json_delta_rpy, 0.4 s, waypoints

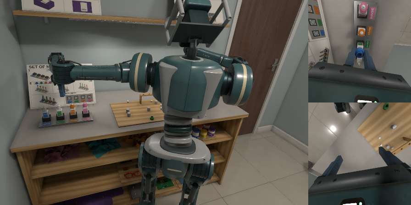R 417 3 256, 0 0 -100, 0 100 0, 110. L 146 699 179, 0 0 -100, -93 -37 0, 25. Base. Camera -767 36 663, 89 11 -44, 17 -98 8

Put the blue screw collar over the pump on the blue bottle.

{"right": {"position": {"x": 0.0, "y": -0.2, "z": 0.1}}, "left": {"position": {"x": -34.8, "y": 57.5, "z": 10.0}, "rotation": {"roll": 0.2, "pitch": 0.1, "yaw": 34.7}, "grip": 0.00}, "base": {"forward": -0.6, "left": 0.0, "turn_left": 0.0}}
